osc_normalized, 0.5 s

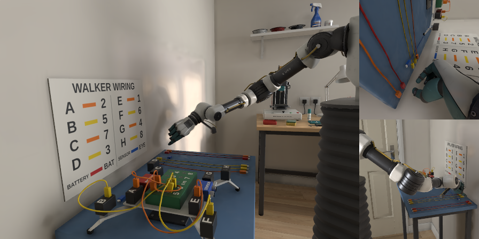R 458 -644 57, 42 -63 -66, 84 55 0, 5, tips 15 33 124, 15 61 125, 6 43 74, -10 40 66, -22 40 59. Base. Camera 1012 151 324, -60 -78 -16, -79 61 -4

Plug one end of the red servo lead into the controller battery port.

[0.026, -0.031, -0.226, 0.029, 0.035, 0.014, 0.90, 0.000, 0.000, 0.000, 0.000, 0.000, 0.000, 0.000, 0.000, 0.000, 0.000, 0.000, 0.000, 0.000, 0.000, 0.000, 0.000, 0.000, 0.000]
